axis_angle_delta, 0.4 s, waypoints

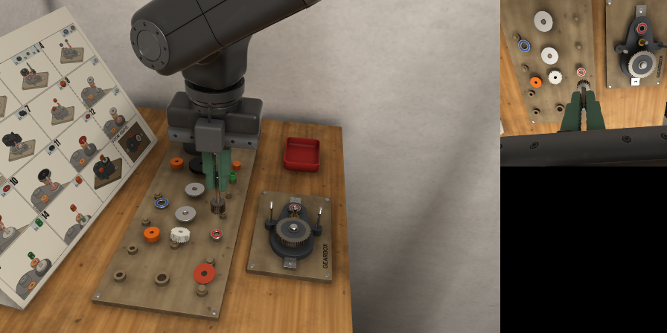R 521 140 126, 0 0 -100, -67 -75 0, 6. Camera 128 360 498, 65 -45 -61, -56 -83 2

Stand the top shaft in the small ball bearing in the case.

position: -1.4 -11.8 -0.5; rotation: -0.06 0.11 0.99 0.5; gripper: 0.0
